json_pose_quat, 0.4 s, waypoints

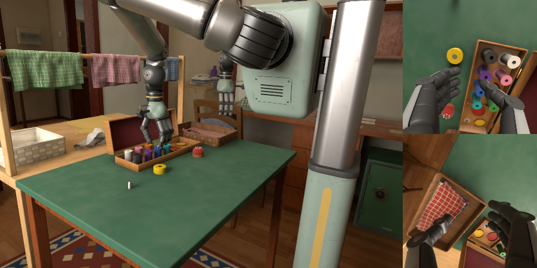R 385 -293 162, -1 1 -100, -59 81 1, 69, tips 0 -44 145, 23 43 146, 0 43 147, -23 43 146. L 457 101 98, -2 -1 -100, 100 2 -2, 36, tips 0 27 145, 23 -26 147, 0 -26 147, -23 -26 146. Base. Camera -148 809 389, 49 -83 -27, -85 -52 4
{"right": {"position": [0.385, -0.293, 0.162], "rotation": [0.004, 0.308, -0.952, -0.004], "gripper": 0.069, "thumb": [0.000, -0.044, 0.145], "index": [0.023, 0.043, 0.146], "middle": [0.000, 0.043, 0.147], "ring": [-0.023, 0.043, 0.146]}, "left": {"position": [0.457, 0.101, 0.098], "rotation": [0.005, -0.699, -0.715, 0.008], "gripper": 0.036, "thumb": [0.000, 0.027, 0.145], "index": [0.023, -0.026, 0.147], "middle": [0.000, -0.026, 0.147], "ring": [-0.023, -0.026, 0.146]}, "base": [0.000, 0.000, 0.000]}

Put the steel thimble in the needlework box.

{"right": {"position": [0.381, -0.299, 0.161], "rotation": [0.001, 0.382, -0.924, -0.003], "gripper": 0.070}, "left": {"position": [0.446, 0.145, 0.097], "rotation": [0.003, -0.838, -0.545, 0.005], "gripper": 0.035, "middle": [0.000, -0.026, 0.146]}}
